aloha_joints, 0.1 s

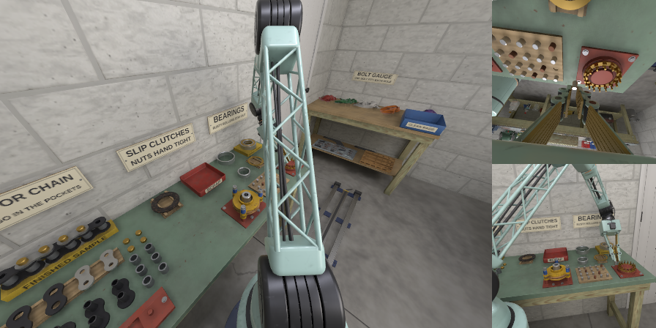R joints 48 44 95 -29 73 -31, 368 -606 101, -64 2 -77, -1 -100 -2, 12. Torso joints 26. Base. Camera 36 143 670, 51 -60 -61, -76 -65 0
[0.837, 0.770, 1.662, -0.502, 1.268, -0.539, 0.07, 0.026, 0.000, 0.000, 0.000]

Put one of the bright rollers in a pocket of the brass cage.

[0.848, 0.790, 1.621, -0.527, 1.277, -0.549, 0.05, 0.027, 0.000, 0.000, 0.000]
